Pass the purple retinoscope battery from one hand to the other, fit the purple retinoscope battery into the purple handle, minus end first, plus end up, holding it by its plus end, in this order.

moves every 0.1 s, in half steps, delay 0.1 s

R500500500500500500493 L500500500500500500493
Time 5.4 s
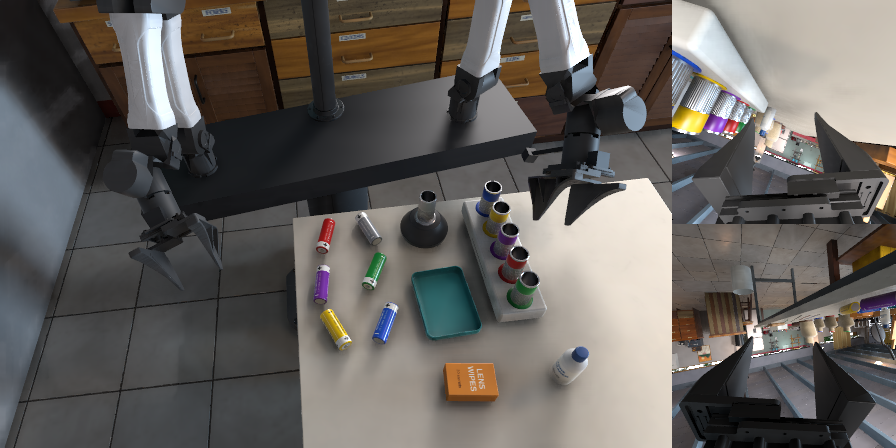C553 R427678351545542421589478539075 L587679380485556419590542512075

R512494498504500500500 L495486496502500501500
R532484496510502497492 L489464491504498501491
R557474493519504495500 L478436489507496503500
R580468494528506494492 L465414490513494505492
R595466495535508495500 L454404490517492507500
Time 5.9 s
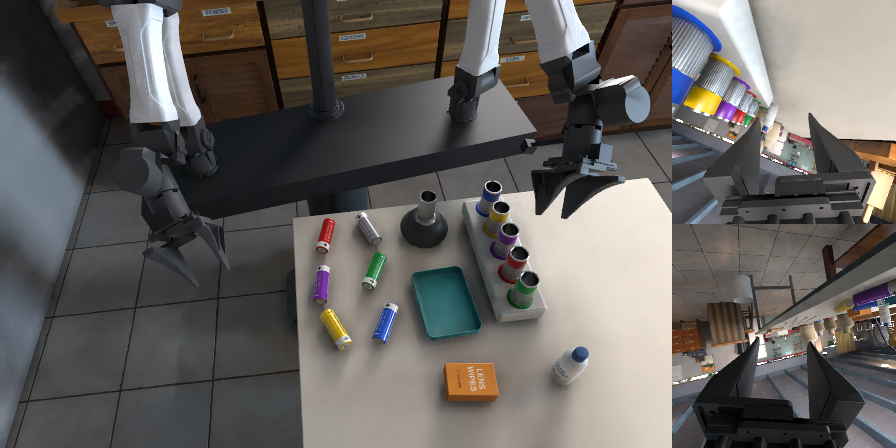C553 R435675350545549425589472535053 L584671379485559421589543515052

R603470496539508499493 L444404488520492508493
R602478498542510502500 L434420488525490508500
R602486503543510505500 L418438490529488508500
R597492507541512510500 L403458493530486506500
R589500508539514516500 L395472494531484504500
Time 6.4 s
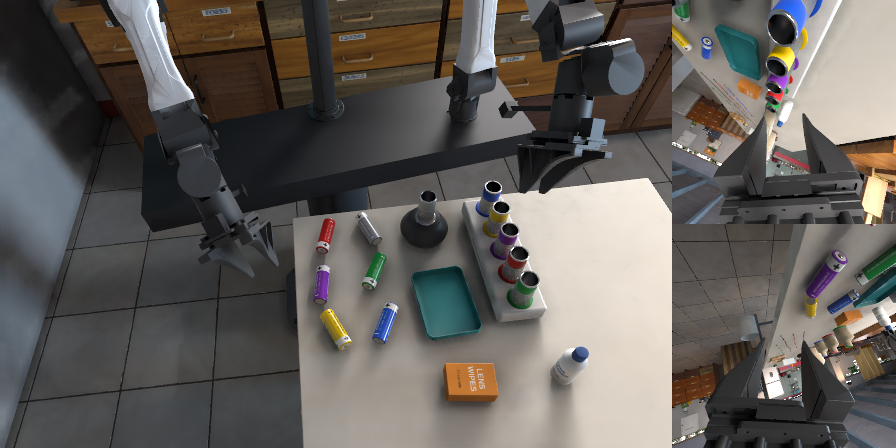C553 R463668350538574445592463514045 L565651375487575435583544534045

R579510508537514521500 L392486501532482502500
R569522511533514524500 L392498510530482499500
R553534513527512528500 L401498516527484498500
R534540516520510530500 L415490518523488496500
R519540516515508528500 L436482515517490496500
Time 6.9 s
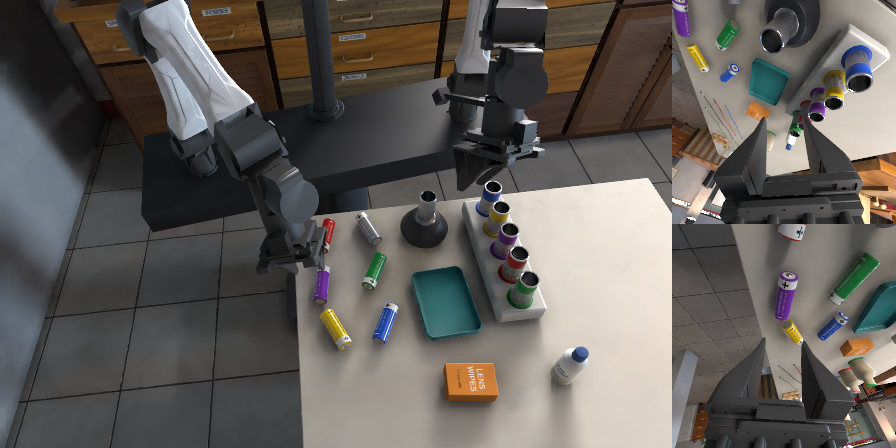C553 R477673351517591462598480497045 L541649377495588452577534553045

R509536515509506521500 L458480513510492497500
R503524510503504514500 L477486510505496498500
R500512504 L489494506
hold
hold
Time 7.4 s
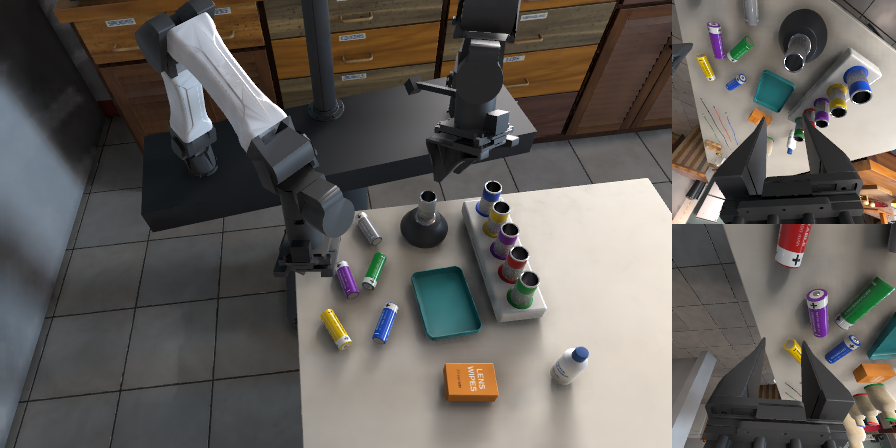C553 R479679354504594466599493492045 L534646380498590457576529559045

R524500503502492501490
R546500508502480501500
R555504507500470500500
R546512508499464502500
R536520506499460502500
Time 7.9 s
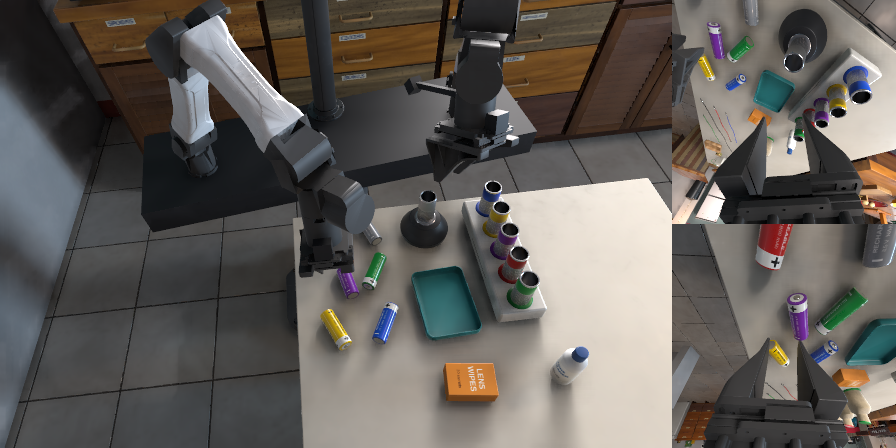C553 R488680356509594467599494510035 L534646380498590457576529559045

R528530505502460501500
R517540500502470501500
R508548497
R505540498500494500500
R502530501
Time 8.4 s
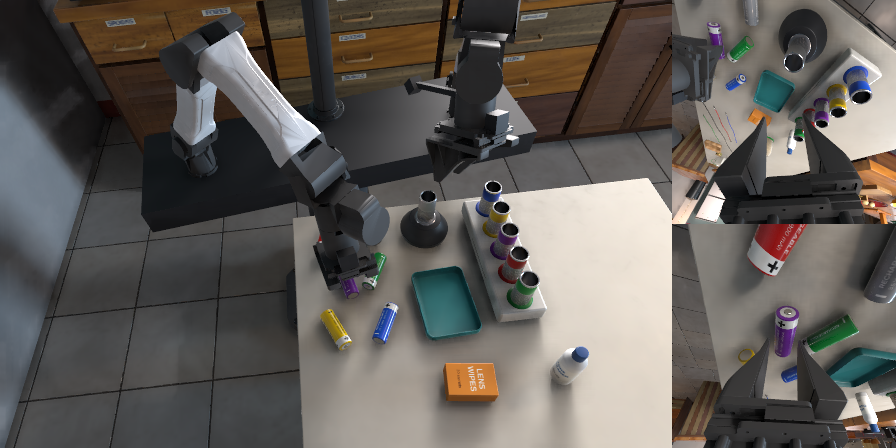C553 R491688355515594470595494529035 L534646380498590457576529559045

hold
R499510502
hold
hold
R499506502501500503465
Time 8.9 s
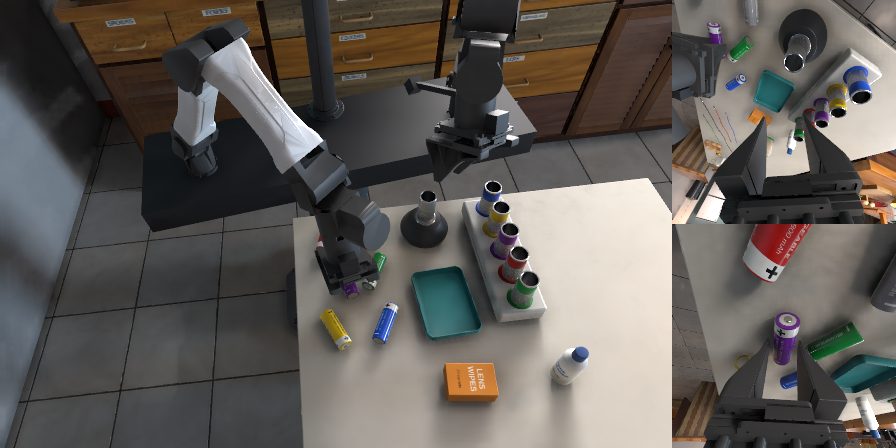C553 R491690355515594470595494530035 L534646380498590457576529559045

hold
R498504499502500501500
hold
R501500503 L499500497
R504482500504506495500 L496498494
R508462497511512489500 L491496490497500501500
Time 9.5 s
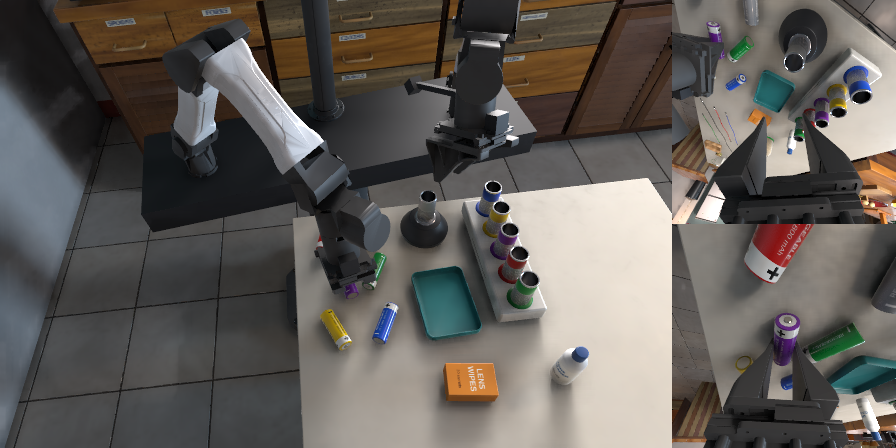C553 R491689355515595472596494529024 L533646379498591458576529559045

R514448497518520483500 L488494487493498501500
R516442498525526480500 L487494484493498501500
R518442499530532480500 L486492486493498501500
R522442500534536479500 L486492486493500501500
R523450503536538480500 L485490483490500503500
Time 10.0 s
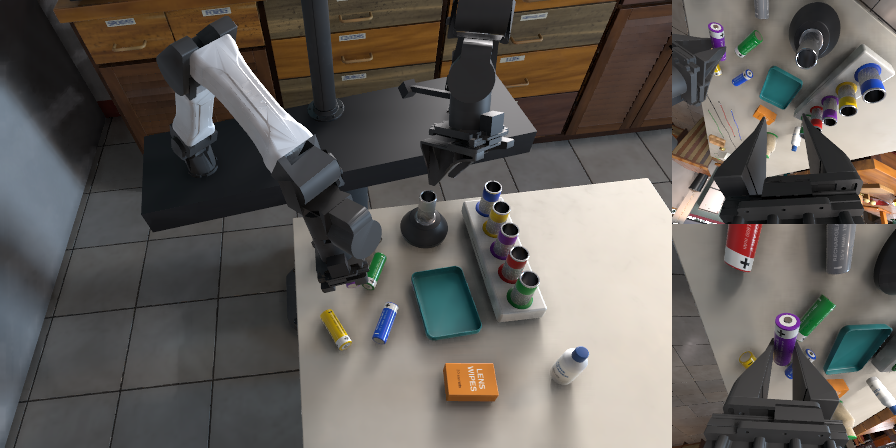C553 R494679356522597487597478506024 L531645376498588453575532558045

R524456505540538482500 L485488483490498503500
R527460507542538482500 L488488482490498503500
R530460506542538482500 L488488482491500501500
R534458507539538483500 L488490482491500501500
R537456509539538483500 L485490483492498503500
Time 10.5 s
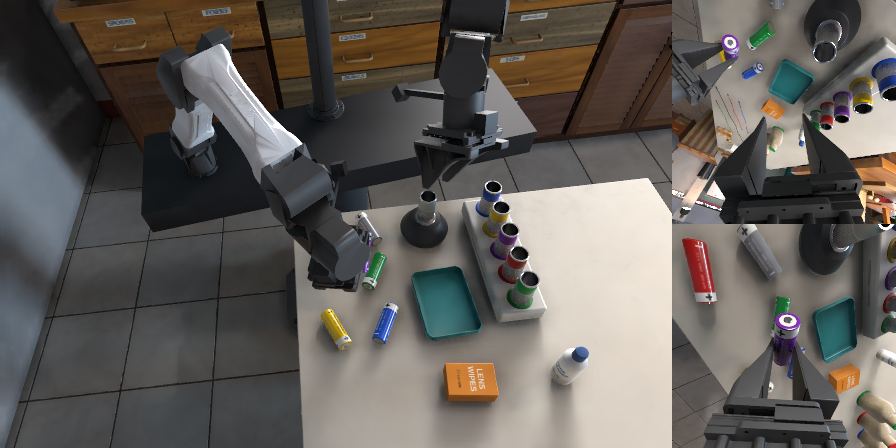C553 R500670358536593511589470466024 L528643373497585447574537556045

R539458509542536482500 L483490484492498503500
R542460508544536483500 L483492484491498501500
R546462508543534485500 L485492483491500501500
R553460508541534484500 L488494482493500501500
R549464502536530486500 L489496485493498501500
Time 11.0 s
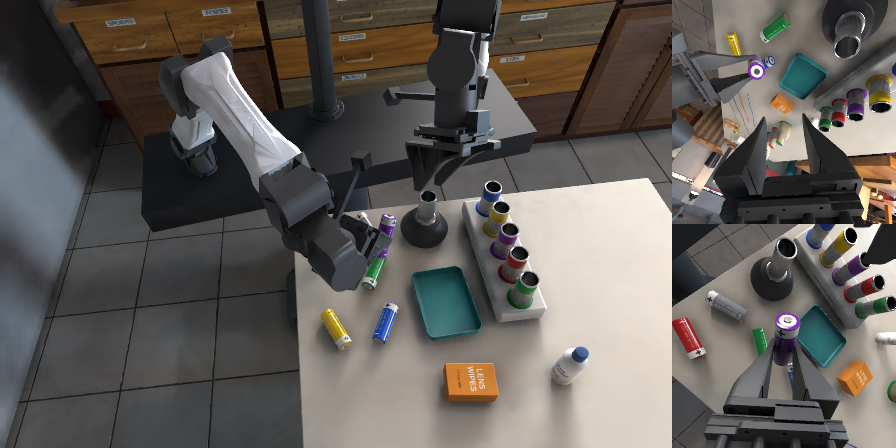C553 R510661361552581528570479432024 L524641369496581442573542554045

R544472503530524489500 L490496487
R538480507525516491500 L491496490495500502500
R532484506518512492500 L492496493
R520488504510506496500
hold
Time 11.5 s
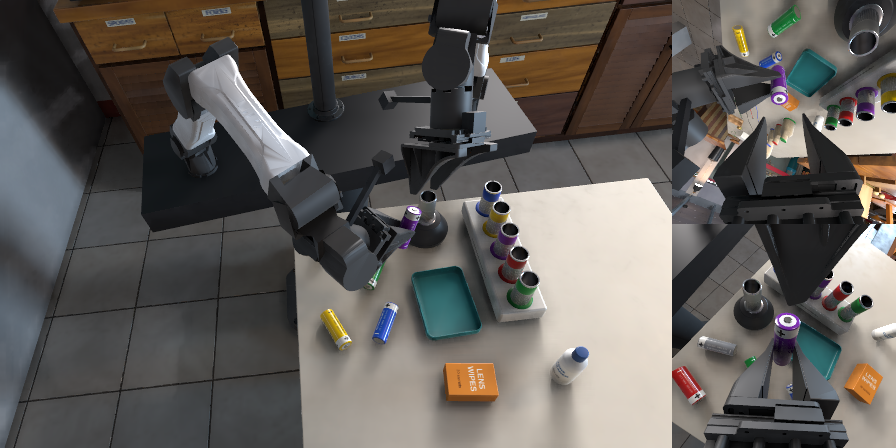C553 R518657361562571534555491417024 L522640367495579439572545552045

hold
hold
L497512492499500502500
L493524486499500504500
L488536487
L486538486499500504500
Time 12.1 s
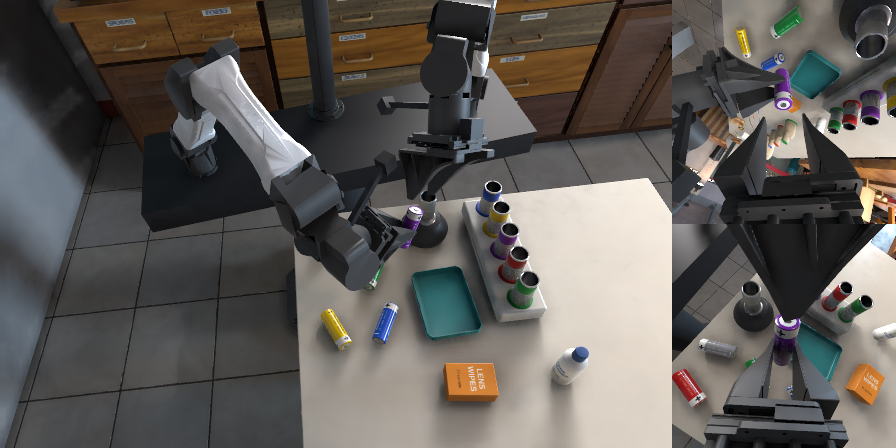C553 R518657361562571534555492417024 L521642366494578438572547552045

L490534487499500502500
L490526492
L493518495
L496514499
hold
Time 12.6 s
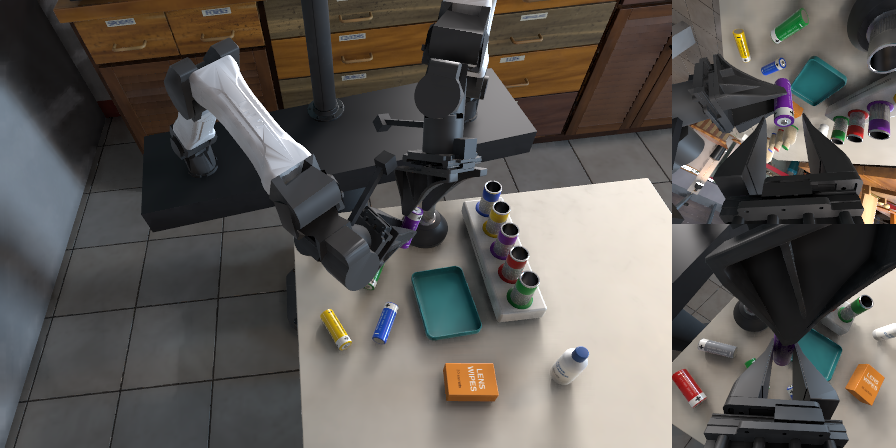C553 R518657361562571534555492417024 L519648363493578438571548551045

L498506499
hold
L498504499500500500460
L498502499500500500460
L498504499500500500469
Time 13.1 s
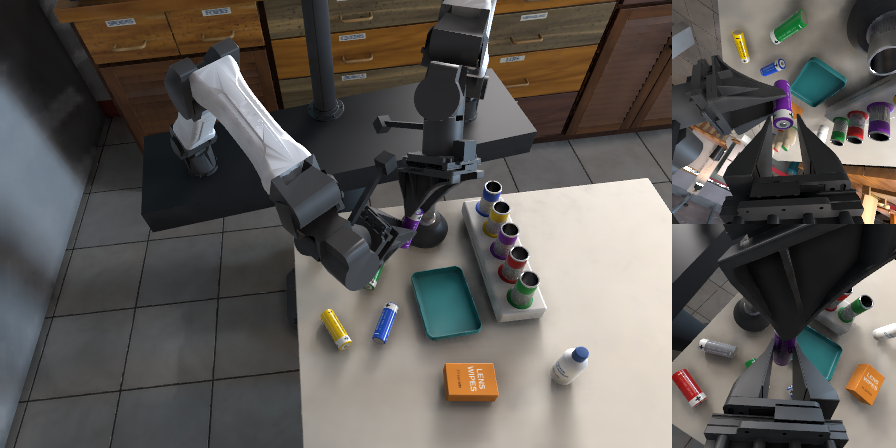C553 R518657361562571534555492417024 L519649363493578438571548551024

hold
hold
hold
R504492501501500496521
hold
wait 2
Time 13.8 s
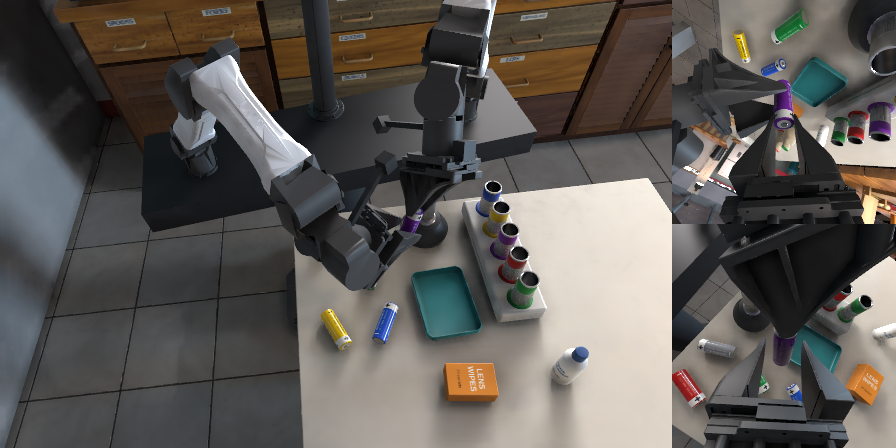C553 R518657361562571534555492417045 L519649363493578438571548551024

R494490498498500499515 L506494502501500496500
R474488490491504505500 L520474504499502491500
R454482481483508510500 L543456506499506487500
R438474471478512513500 L573444510500508485500
R434472467475512514500 L597444511501508481500
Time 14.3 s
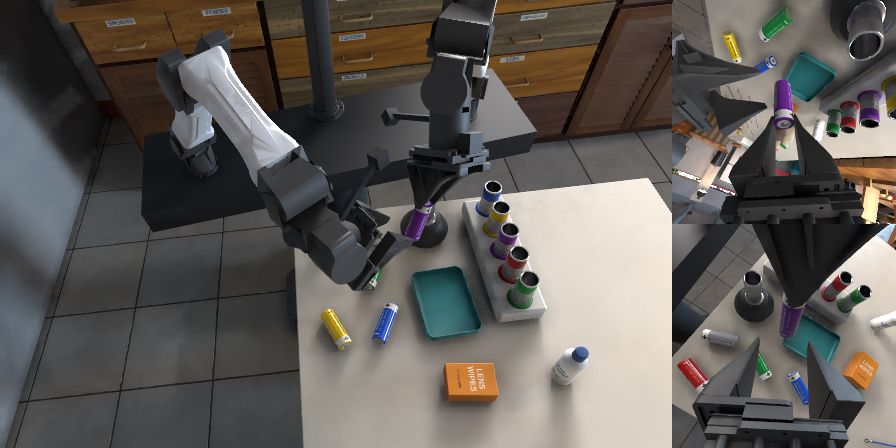C553 R512655358559576526553488416060 L525646365497580440576540551024

R431476468474512516500 L608452511500508478500
R428482469475514518500 L613468509503508477500
R428486471475514518500 L616486506505508476500
R433490473479512515500 L603504501505508476500
R440492478481510514500 L579524497505508478500
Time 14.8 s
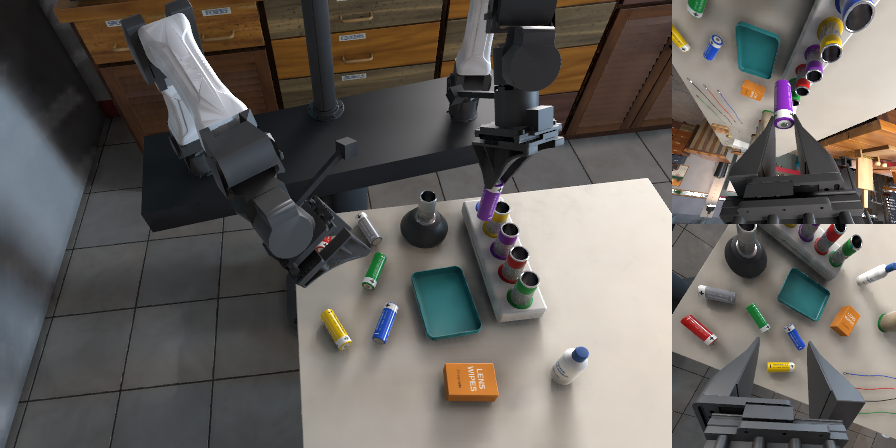C553 R495650350550587502545476414060 L553640368510583445586521547024

R451494482485508511500 L551536497503506482500
R463494489488506508500 L522532498503504488500
R478496495491504505500 L506520496500504494500
R490498498
R494498498
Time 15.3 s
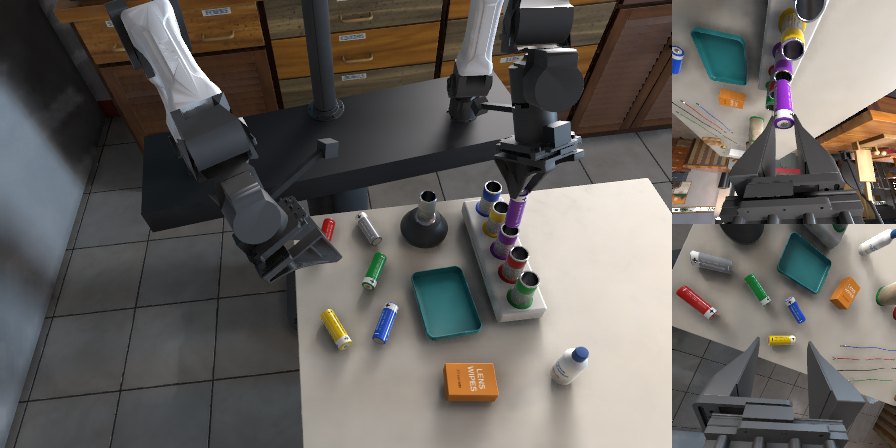C553 R486649347543590491542471414060 L562647369516584448590509543024

hold
hold
L501506492
L503514493
L502516494
L502514494
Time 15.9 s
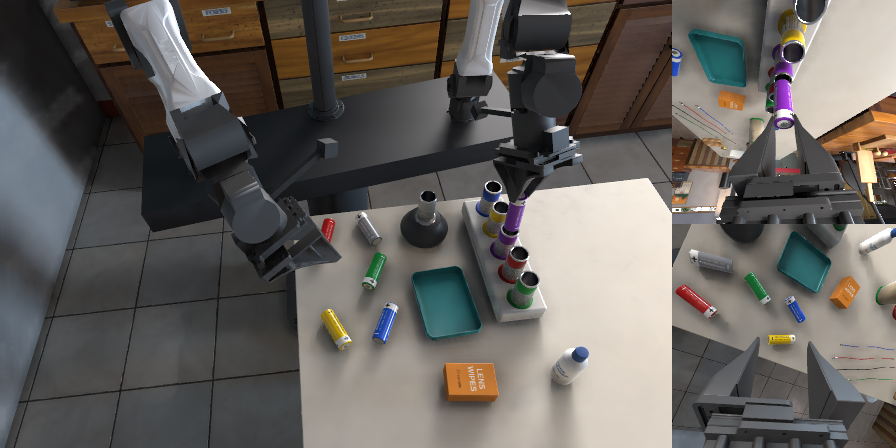C553 R486649347543590491542471414060 L562650369516584448590509543024

L501508498
L501504503
L501502507497500501500
L498504510502500501500
L498506506510500502500
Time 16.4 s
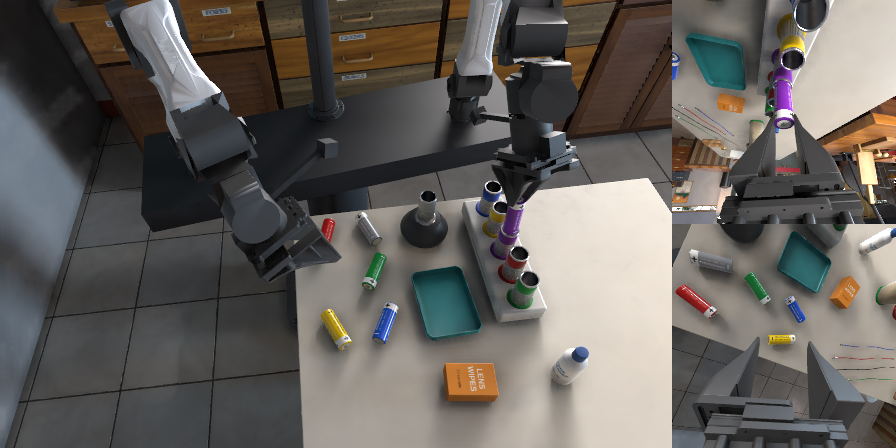C553 R486649347543590491542471414060 L562652369516583447590510543024

L502508501516500502500
L500510496521502502500
L499510493522500500500
L499510491519500501500
L501510492514500502500
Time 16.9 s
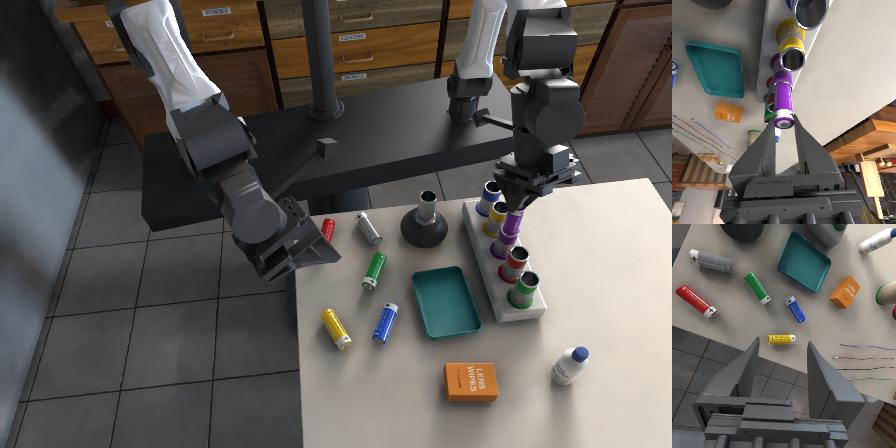C553 R486649347543590491542471414060 L562654367516590459590504544024

L497506492
L500500496
hold
hold
L497512497500500500500
L495528496
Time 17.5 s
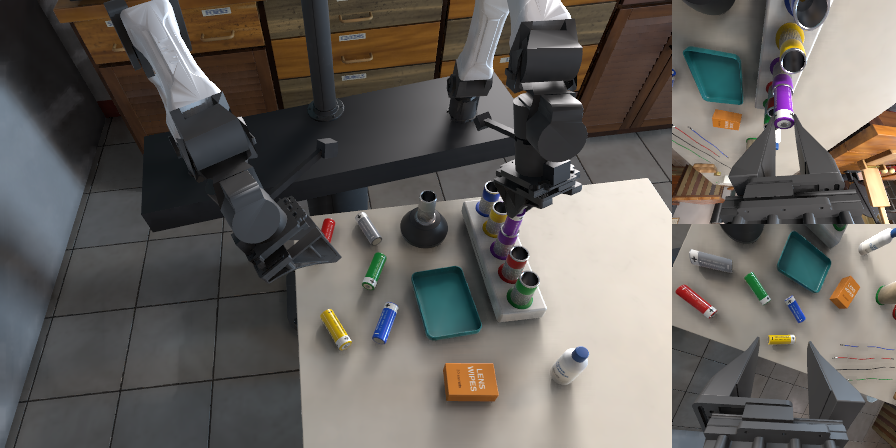C553 R486649347543590491542471414060 L562656366515592463590503544024

L497538497
L500538496
L500532496498500499500
L497526497
L501518496
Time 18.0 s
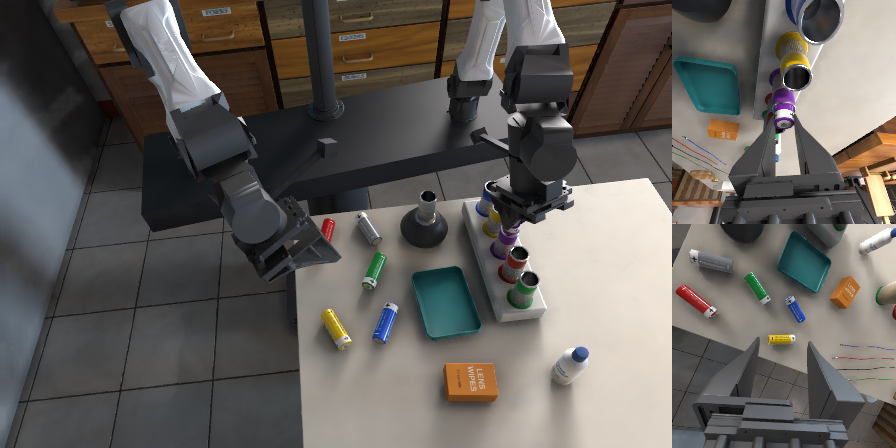C553 R486649347543590491542471414060 L562665366516592463590502544024

L501514496
hold
hold
L500500500500500500500
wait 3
L500502500500500500515
hold
hold
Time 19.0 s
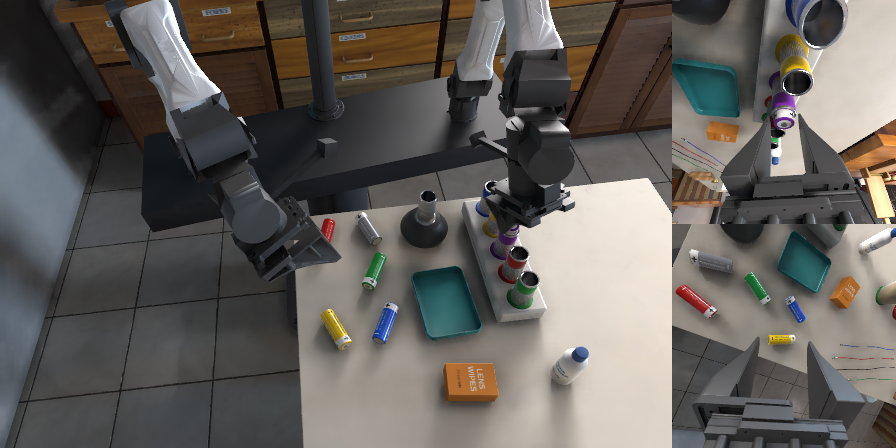C553 R486649347543590491542471414060 L562666366516592463590502544039

hold
L500498500500500500506
L499480502
L498454506498500499500
L497422518
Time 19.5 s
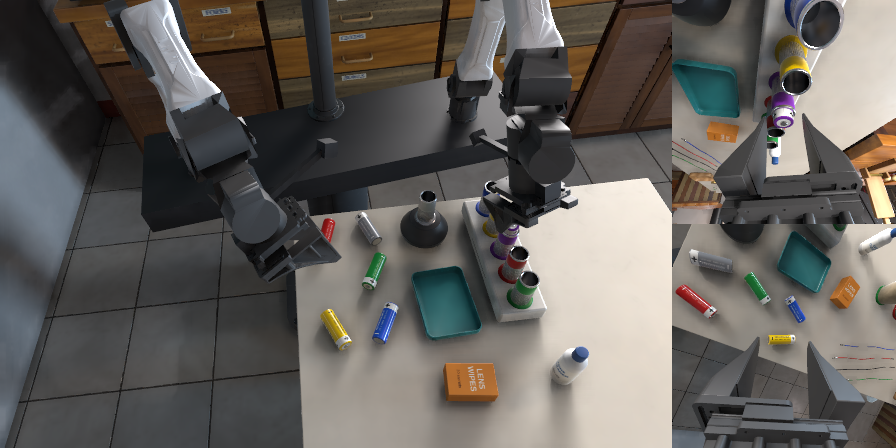C553 R486649347543590491542471414060 L562664367516592464590502544045

L497402533
L498412542
L500436543
L498464532
L498482514
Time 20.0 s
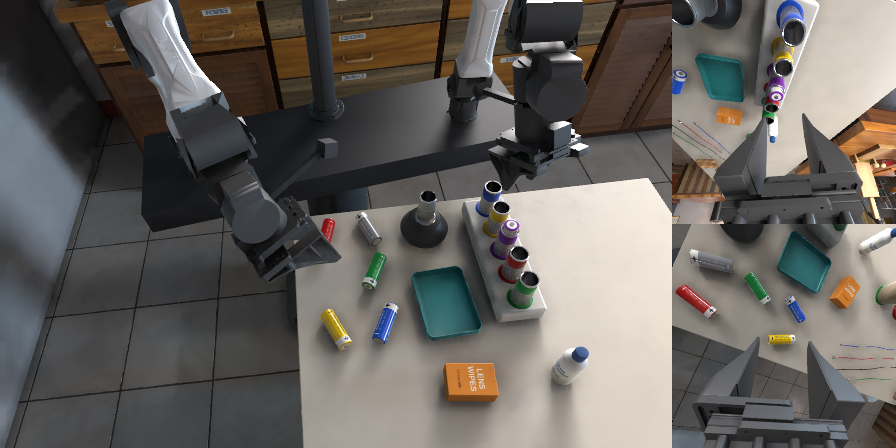C553 R486649347543590491542471414060 L561645376516591463590502544045

hold
L497494501
hold
hold
hold
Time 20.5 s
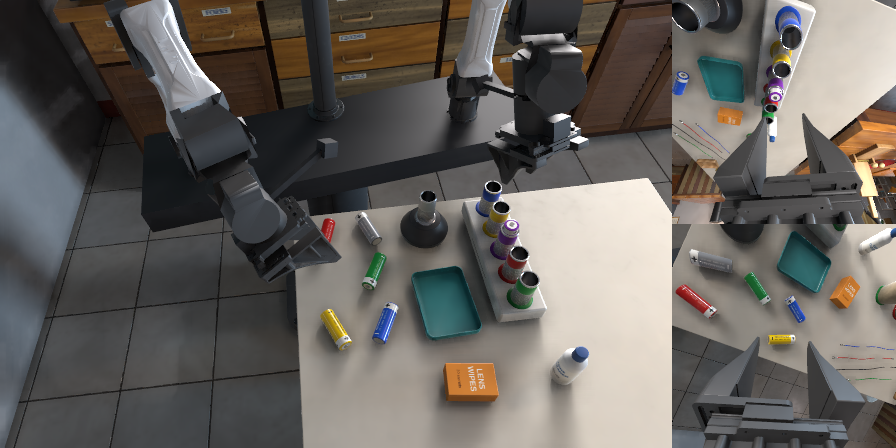C553 R486649347543590491542471414060 L561645376516592463590502544045

hold
hold
hold
hold
hold
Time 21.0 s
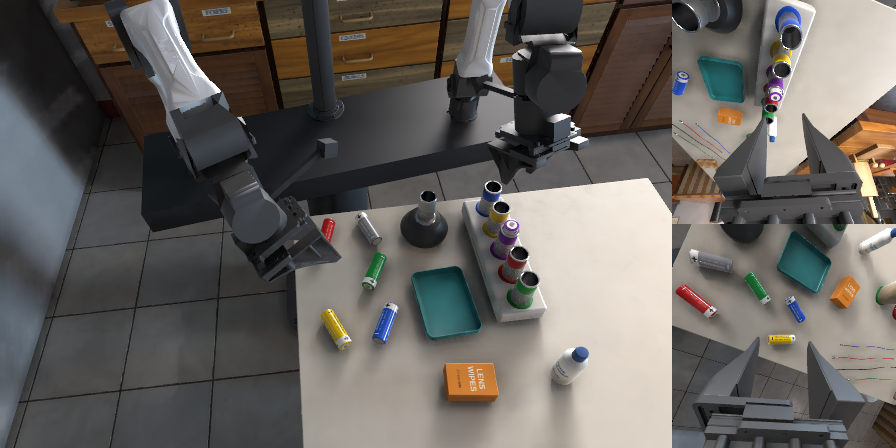C553 R486649347543590491542471414060 L561645376516592463590502544045

done
